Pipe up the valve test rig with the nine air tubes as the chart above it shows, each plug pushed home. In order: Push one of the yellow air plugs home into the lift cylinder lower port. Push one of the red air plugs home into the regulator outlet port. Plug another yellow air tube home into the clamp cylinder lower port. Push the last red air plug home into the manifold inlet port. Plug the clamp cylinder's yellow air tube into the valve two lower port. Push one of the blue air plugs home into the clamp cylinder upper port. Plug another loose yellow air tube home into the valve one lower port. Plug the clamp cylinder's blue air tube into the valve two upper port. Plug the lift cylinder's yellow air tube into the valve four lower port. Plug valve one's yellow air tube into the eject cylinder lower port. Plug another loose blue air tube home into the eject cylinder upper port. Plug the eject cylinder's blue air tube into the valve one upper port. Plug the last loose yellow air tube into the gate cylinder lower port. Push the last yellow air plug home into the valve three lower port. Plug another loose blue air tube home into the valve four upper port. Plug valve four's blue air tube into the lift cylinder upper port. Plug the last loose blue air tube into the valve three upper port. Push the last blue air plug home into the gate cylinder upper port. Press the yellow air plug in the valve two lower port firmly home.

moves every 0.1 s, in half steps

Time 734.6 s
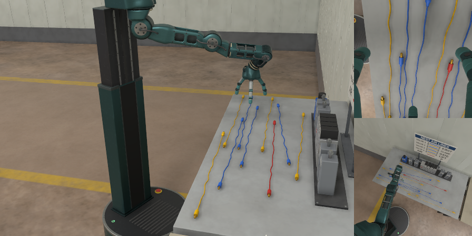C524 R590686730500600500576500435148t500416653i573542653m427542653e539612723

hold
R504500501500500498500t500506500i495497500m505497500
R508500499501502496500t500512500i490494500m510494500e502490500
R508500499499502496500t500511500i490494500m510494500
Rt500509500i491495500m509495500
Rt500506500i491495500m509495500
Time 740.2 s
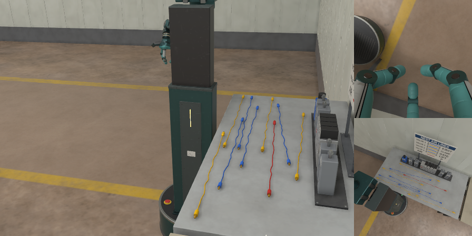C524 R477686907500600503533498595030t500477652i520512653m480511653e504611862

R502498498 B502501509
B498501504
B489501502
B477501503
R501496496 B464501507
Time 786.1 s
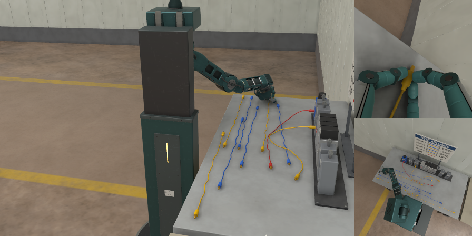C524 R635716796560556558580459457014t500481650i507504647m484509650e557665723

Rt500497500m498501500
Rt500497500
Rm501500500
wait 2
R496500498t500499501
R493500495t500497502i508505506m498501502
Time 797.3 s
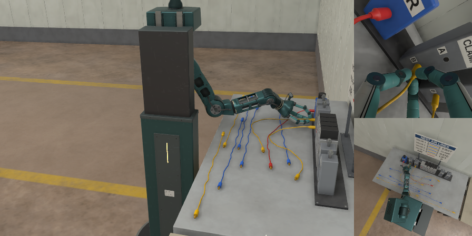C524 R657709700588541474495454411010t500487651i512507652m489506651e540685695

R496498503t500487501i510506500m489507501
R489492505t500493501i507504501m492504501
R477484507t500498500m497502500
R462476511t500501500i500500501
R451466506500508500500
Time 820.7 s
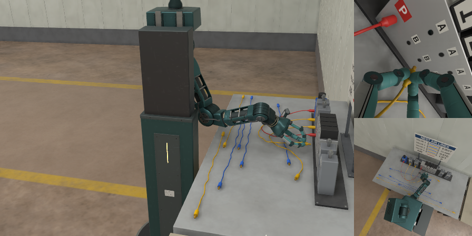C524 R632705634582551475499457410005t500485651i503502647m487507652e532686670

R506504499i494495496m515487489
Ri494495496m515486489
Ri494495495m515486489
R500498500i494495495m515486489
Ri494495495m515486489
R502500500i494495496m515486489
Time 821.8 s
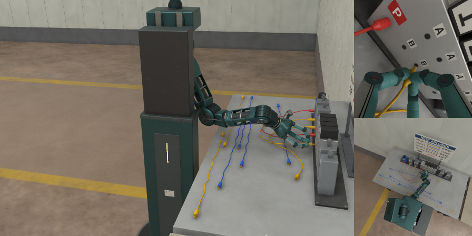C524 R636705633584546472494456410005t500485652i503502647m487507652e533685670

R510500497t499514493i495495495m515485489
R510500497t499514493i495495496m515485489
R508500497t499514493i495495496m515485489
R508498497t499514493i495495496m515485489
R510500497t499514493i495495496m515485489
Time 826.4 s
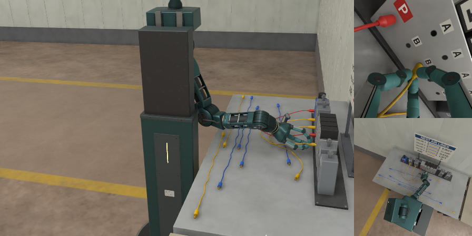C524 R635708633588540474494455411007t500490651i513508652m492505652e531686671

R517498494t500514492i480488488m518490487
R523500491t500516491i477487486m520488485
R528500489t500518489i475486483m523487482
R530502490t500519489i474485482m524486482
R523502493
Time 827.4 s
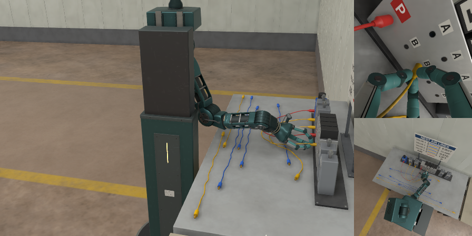C524 R637708632588540474494455411006t500490651i514508652m493504651e531686670

hold
Rt500518489i474485482m523487482
R500500500t500511493i481489488m515491488
Rt500497499i495497497m500500497
R498498502t500488501i505503500m489507501
R492494503t500487502i507504501m487508502
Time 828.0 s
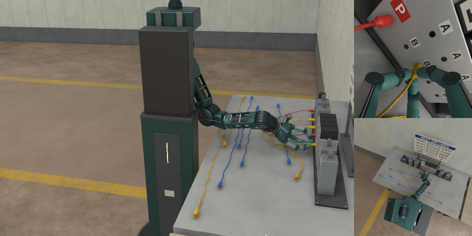C524 R637708632588541474494455411011t500486651i514508652m490506650e532686670

R483490506t500488502i508505501m487507502
R471480508t500496501i504503501m494503501
R462472515500498500500m499501500
R458464531500490502500
R461462549500480502500i499500500
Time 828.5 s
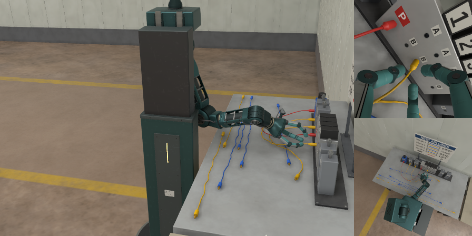C524 R629702636588541476497455411032t500476653i521512653m479512652e527688673

R473468571499470504500
R484478591501464504500
R493486602501462504500
R498492609499462504500
R502494609499464504500
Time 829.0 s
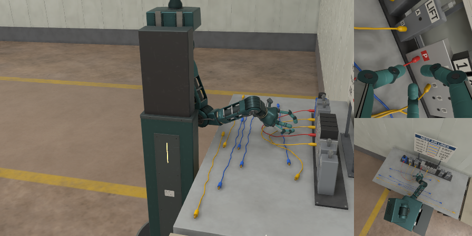C524 R624697657590544500522455413031t500476653i520512653m479512652e526689676

R502496609499466504500
R502496607499470504500
R504498609499470504500
R506500610499470504500
R506500608499472504500
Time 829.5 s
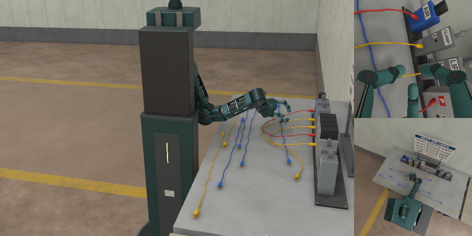C524 R625696689584548526549455425031t500476653i520512653m479512652e529689682

R506502608499472504500
R506504608499472504500
R506504608499470504500
R508504610499470504500
R508506608500470502500
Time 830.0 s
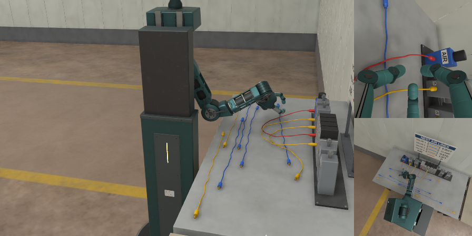C524 R626697718573551546568457440031t500476653i520512653m479512652e536687688

R508508608498468502500
R508510608498466504500
R510510606498464504500
R510514598498466504500
R509516588498466504500
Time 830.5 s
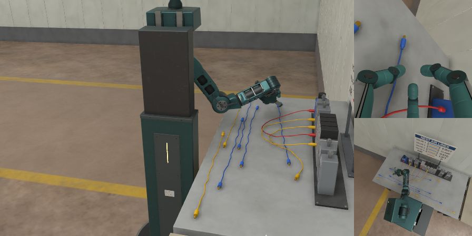C524 R628700747555554564583458464031t500476653i520512653m479512652e548680697

R509520570498470502500
R509520554498476502500
R506520533498486502500
R504514519498492500500
R501508508
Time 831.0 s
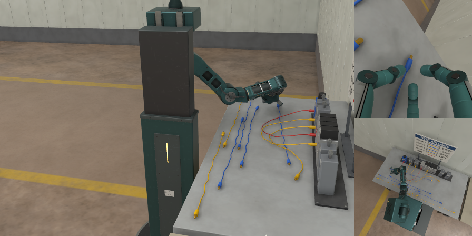C524 R630705759541556572589459481031t500476653i520512653m480512652e557672703

hold
hold
hold
R509504511
R517506522
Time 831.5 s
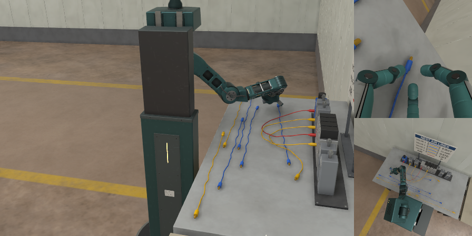C524 R631706761541556572589458481031t500476653i520512653m480512652e558672703

R526512536500498500500
R531520540
R528528536500498500500
R517534522
R509530511
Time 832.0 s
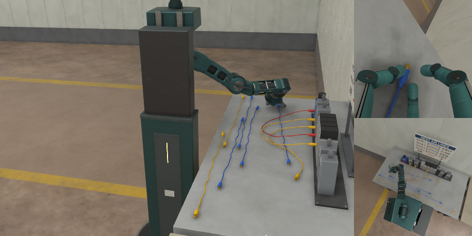C524 R637713769540556573589458483031t500476653i520512653m480512652e566662708

R501524504t500504500i497499500m502499500
R500516500t500510500i493496500m507496500
R500510500t500506500i491495500m510494500
R500508500t500506500i495497500m504497500
R500508500t500502499
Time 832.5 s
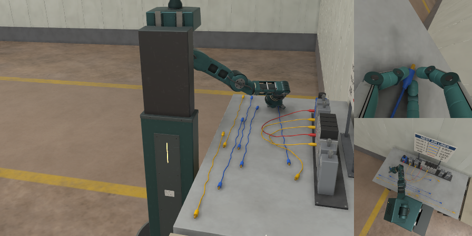C524 R637716770540555573589458482016t500484653i513507653m485509653e568659709

Rt500508497i494497496m507496496
R498510500t500512494i487493492m514492492
Rt500516492i483490489m519489488
R498508500t500515492i488493492
Rt500515492i492495495m519489489
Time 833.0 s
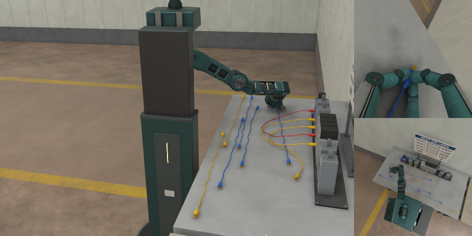C524 R637716770541555573589458482006t500486652i504502647m486508652e568658709

hold
R498506500
R498498500498502502500
R498488498500506502500
R499470496500518502500
R497454490500530500500t500511495i499499499m513492493
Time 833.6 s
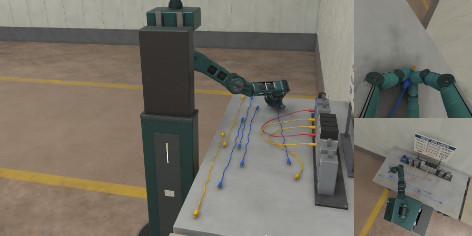C524 R638715769542556571589459480006t500486652i503502647m486508652e564664708

R495446479502536498500t500512494i498499498m514491492
R496444467502538498500t500513493i496498497m516490491
R498448453502540498500t500515492i494496496m517489489
R499452443502540498500t500516492i493496496m518489489
R501458432502540498500m518488489
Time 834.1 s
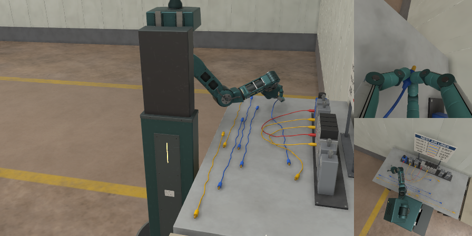C524 R637701761564555554577458451006t500486652i503502647m486508652e551677705

R502462426502540498500m518488489
R503470418500540498500
R503474414500540498500m518488489
R506478410500540498500t500513493i496498497m515490491
R508482410501540496500t500512494i498499499m513491493
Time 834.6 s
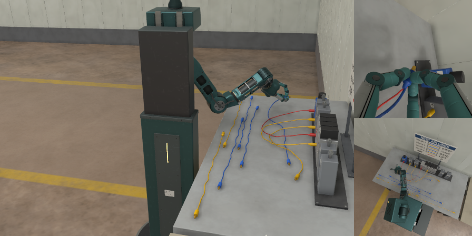C524 R639692737580554525552458425006t500486653i503502647m486508652e543683699

R510488410501540496500t500511494i499499499m512491493
R511492415500540498500m512491493
R514494419500540498500m512491493
R520496426498540498500m512490493
R525502433498542498500m512490493
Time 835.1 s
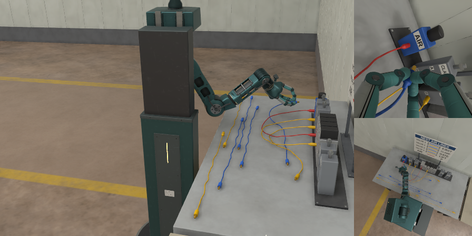C524 R642690716585552498524458413006t500486652i503502647m486508652e540685696

R530506441498542498500m512490493
R534512452500540500500t500513493i497498498m514489491
R539514465500536498500t499514493i495497497m516488490
R533512478498526498500t499516492i493496496m517487489
R521510491498514500500m517487489
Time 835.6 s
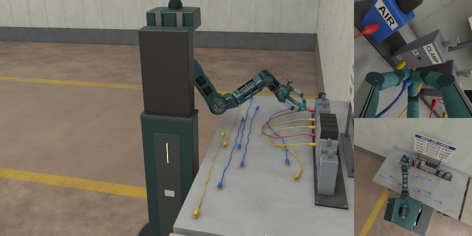C524 R651692701580551468491457410006t500486652i503502647m486508652e544683697

R510504497500506500500t499513493i496498498m515488491
Rt499511494i499499499m512490493
Rt499511494m512490493
Rt499511494m512489493
R502500500t499511494m512489492
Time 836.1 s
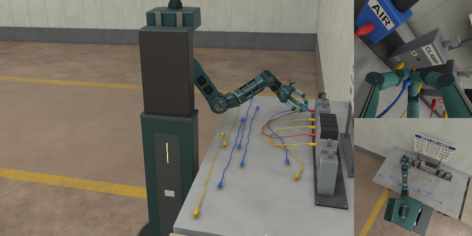C524 R652693701579551465488457410006t500486652i503502647m486508652e545682698

R512500498500500498500m512489493
R521500493m512489493
R521500493498500498500m512489493
R517498496t499512495m512489493
R512500498500500500500m512489493
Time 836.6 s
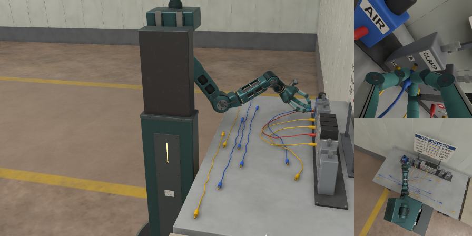C524 R656693700579550465488456411006t500486652i503502647m486508652e547680697

R510498497t499512494m512489492
R508500497t499512494m512489492
R508500497t499512494i499500500m512489492
R508500497t499512494m512489492
R511500495t499513493i497499499m514488491
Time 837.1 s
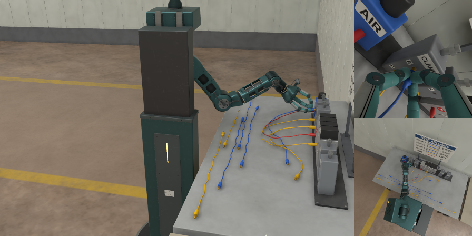C524 R658693699579550465488457411006t500486653i503502647m486508652e549679697

R511500495t499514492i495497497m515486490
Rt499516492i493496496m517485489
R506500497t499516492m517485489
Rt499515492m517485489
Rt499515492i494497496m517485489
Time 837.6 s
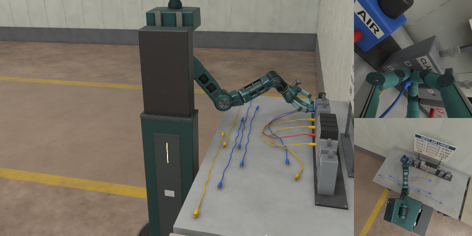C524 R659693699579550465488457411006t500486653i503502647m486508652e550679697

Rt499516492m517485489
Rt499512494i495498497m513489492
R502500498t500504498i498499499m505496498
R500500498t500499500i501500500m499500500
Rt500499500i501501500
Rt500499500i503501501m499501500
Rt500498500i503502501m498501500
R500500500t500494500i508504502m495503500
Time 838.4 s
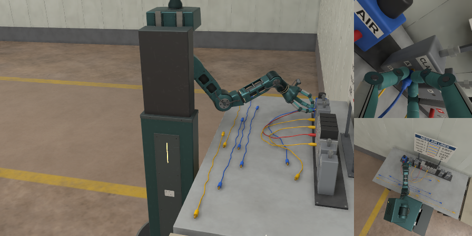C524 R659693699579550465488457411011t500483653i505503648m484509652e550679697

Rt500492499i511507503m494504500
Ri511507503m496502500
Rt500498500i509505503m499500500
hold
Ri503502501
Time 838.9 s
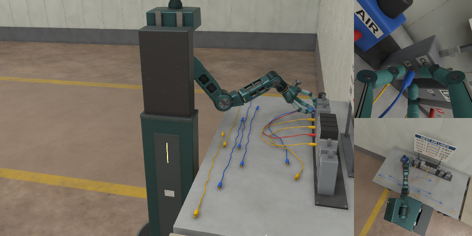C524 R659693699579550465488457411029t500477653i518510651m480512652e550679697

Ri502501501
Ri503502501
hold
R500500500
R496502501498498498500i503502502
R490504503499494496500
R488506502497490494500i502501501
R488506500497490492500t500504499i497498499m502499500
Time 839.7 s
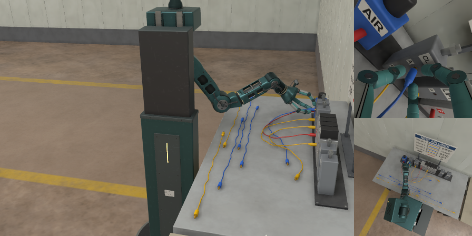C524 R658694699582547468490456411031t500477653i521512653m480512652e547681697

R488506502497490492500t500506500i494496499m504498500
R488508502497490492500
R490510503497492494500t500505500i495497500m504498500
R490510503499494496500t500505500i496497500m504498500
Rt500505500i496497500m504498500
